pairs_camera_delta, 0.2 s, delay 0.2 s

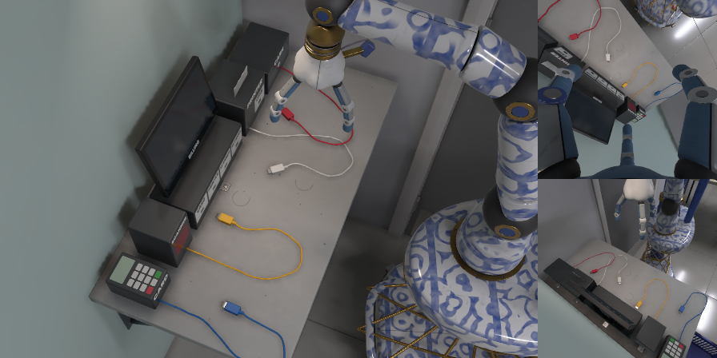R 82 -138 1174, -4 52 85, -14 84 -52, 136, tips 0 -76 147, 66 38 147, -66 38 147. Camera 1300, 0 -51 -86

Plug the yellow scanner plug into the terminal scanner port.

position x=-15 y=+31 z=+17 rotation rx=-2.3 ry=+1.4 rz=+17.4 grip=-30 thumb thumb_x=+0 thumb_y=+13 thumb_z=+0 index index_x=-16 index_y=-9 index_z=+0 middle middle_x=+16 middle_y=-9 middle_z=+0
